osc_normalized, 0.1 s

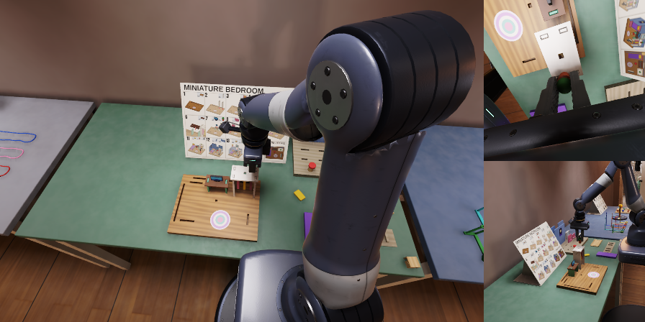R 403 165 203, 0 0 -100, 100 0 0, 20. Base. Head 5 55. Camera 12 161 787, 57 5 -82, 10 -100 0

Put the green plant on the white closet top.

[0.004, 0.037, -0.035, 0.000, 0.000, 0.000, 1.00, 0.000, 0.000, 0.000, 0.000, 0.000]
